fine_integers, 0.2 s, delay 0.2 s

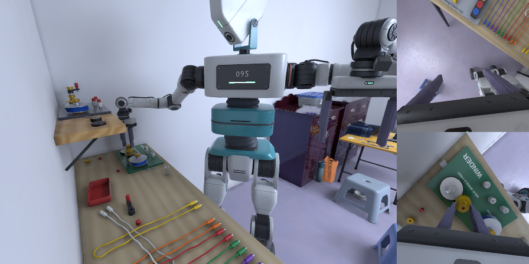R 15 -673 84, 0 1 -100, -3 100 1, 41. L 350 311 318, 0 0 -100, 0 -100 0, 128. Base. Camera 935 51 515, -91 -27 -32, -28 96 -3
1546,-67324,8419,-413,31389,80,4134,34951,31105,31841,31414,7,2,12800,0,0,0

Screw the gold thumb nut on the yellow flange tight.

1547,-67322,8422,-412,31389,79,2228,34946,31116,31847,31415,10,0,12800,0,1,-3
